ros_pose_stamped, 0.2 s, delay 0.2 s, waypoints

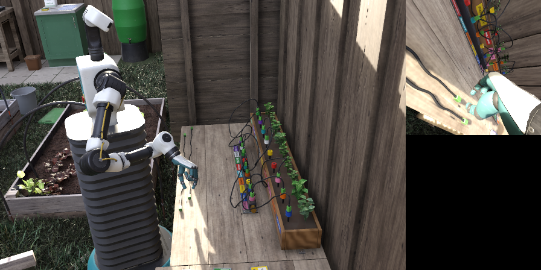R 236 -450 59, -20 -49 -85, 93 -38 0, 10, tips 15 29 124, 15 65 126, 7 43 74, -10 40 66, -21 39 60. Base. Camera -161 -1841 1066, 29 84 -47, 93 -35 -6
pose: {position: {x: 0.2356, y: -0.4500, z: 0.0588}, orientation: {x: 0.799, y: 0.536, z: -0.228, w: 0.152}}
gripper: {position: 0.0104}
thumb: {thumb_x: 0.0149, thumb_y: 0.0289, thumb_z: 0.1241}
index: {index_x: 0.0154, index_y: 0.0651, index_z: 0.1257}
middle: {middle_x: 0.0066, middle_y: 0.0434, middle_z: 0.0740}
ring: {ring_x: -0.0097, ring_y: 0.0401, ring_z: 0.0663}
little: {little_x: -0.0210, little_y: 0.0393, little_z: 0.0596}
base: {forward: 0.0000, left: 0.0000, turn_left: 0.000}

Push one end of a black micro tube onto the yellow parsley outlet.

pose: {position: {x: 0.2354, y: -0.4485, z: 0.0316}, orientation: {x: 0.799, y: 0.535, z: -0.227, w: 0.152}}
thumb: {thumb_x: 0.0149, thumb_y: 0.0290, thumb_z: 0.1241}
index: {index_x: 0.0154, index_y: 0.0649, index_z: 0.1257}
middle: {middle_x: 0.0066, middle_y: 0.0435, middle_z: 0.0741}
little: {little_x: -0.0207, little_y: 0.0393, little_z: 0.0598}
base: {forward: 0.0001, left: 0.0005, turn_left: 0.000}
